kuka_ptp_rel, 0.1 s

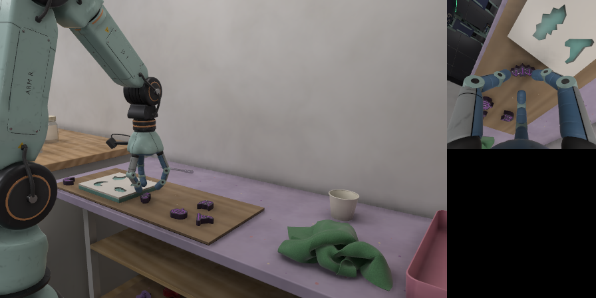R joints -14 -6 127 -4 47 4, 308 73 56, 0 0 -100, 98 21 0, 41, tips 0 -29 147, 24 14 146, -25 14 146. Torso joints 149. Camera -215 -677 357, 72 65 -22, 67 -74 1

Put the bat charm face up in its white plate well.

PTP_REL {A1 -0.51, A2 0.50, A3 0.77, A4 -0.69, A5 -1.61, A6 0.44}
GRIP(41.5)
